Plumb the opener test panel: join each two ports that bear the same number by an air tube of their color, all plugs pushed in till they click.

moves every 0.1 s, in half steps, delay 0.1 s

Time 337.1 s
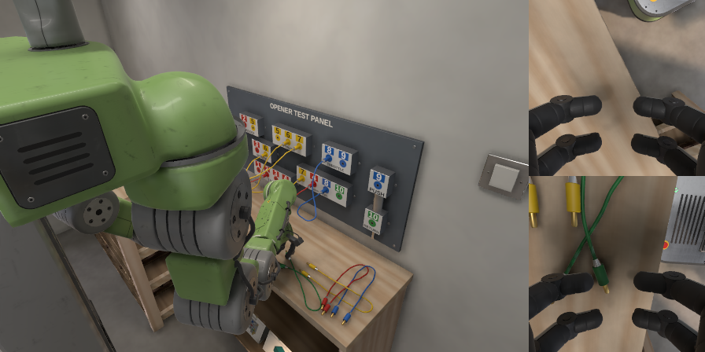C531 R502690437496600497435494424030t518475631i518521631m482520631r482480631e486624364 L459680473500600500403500477024t518520631i518480631m482479630r482521630e417626409

R535502493501468482500t500504500
R529500494502472485500t500500499i500497499m500497499r500503499
R522500494503478488500t500506497i500489495m500489495r500511495
R515502495503484490500t500501499i500499499m500498499r500502499
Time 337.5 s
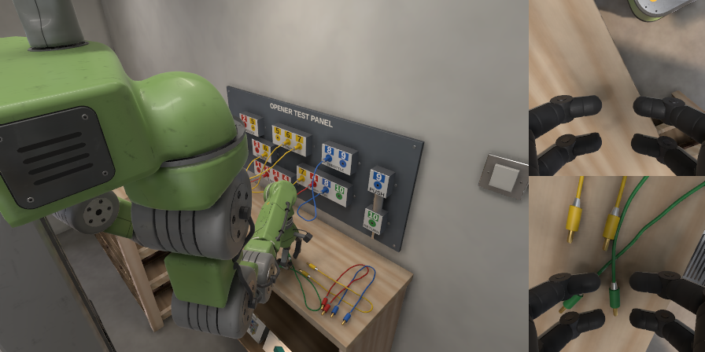C531 R509691436507600498453501412022t518479630i518517630m482518630r482482631e486625363 L459680473500600500403500477024t518520631i518480631m482479630r482521630e417626409

R511500497502488492500t500501501i500503501m500503501r500498501
R506500497500492496500
R502500497t500500501
Re499492497
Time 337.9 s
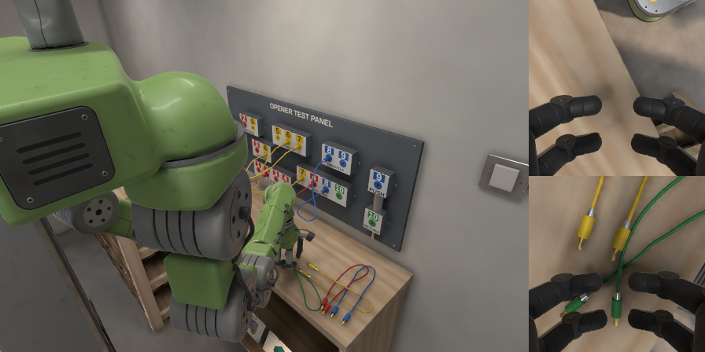C531 R512691435512599499460504408021t518481631i518518630m482518630r482483630e485625361 L459680473500600500403500477024t518520631i518480631m482479630r482521630e417626409

Rr500499500
hold
hold
R497502498503504499500
R493508500503508499500
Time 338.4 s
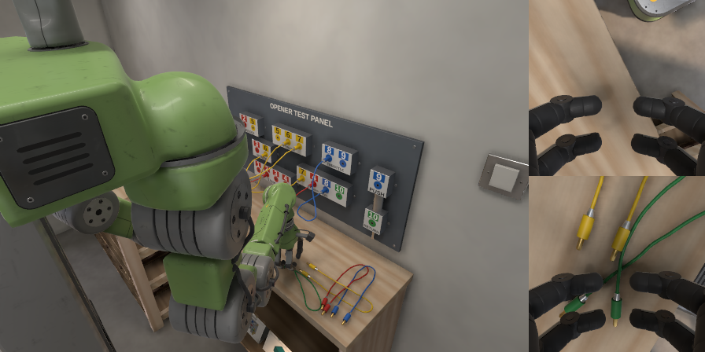C531 R512691435512599499460504408021t518482631i518518630m482519630r482482631e485625361 L459680473500600500403500477024t518520631i518480631m482479630r482521630e417626409

R490520501503510499500
R489528503504512498500
R490534501503508499500
R493532500
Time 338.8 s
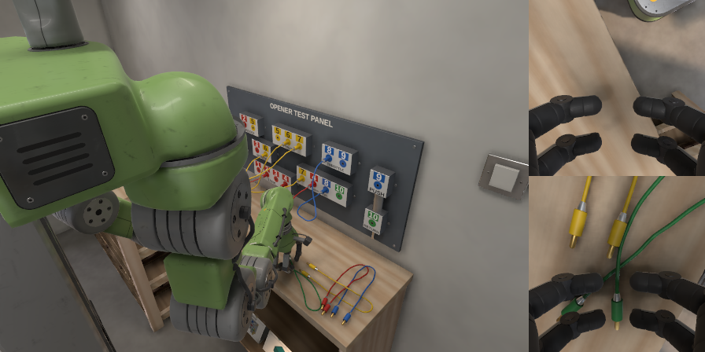C531 R510695436513599500454507412021t518482631i518518630m482519630r482482631e485626361 L459680473500600500403500477024t518520631i518480631m482479630r482521630e417626409

R496524500
R498514499
R501506498
hold
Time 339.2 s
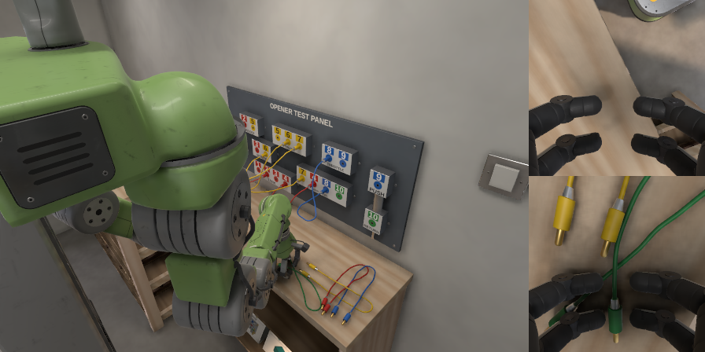C531 R509701437513599501453507412021t518482631i518518630m482519630r482482631e484627362 L459680473500600500403500477024t518520631i518480631m482479630r482521630e417626409

R499500497500502500500
R499500497
hold
hold
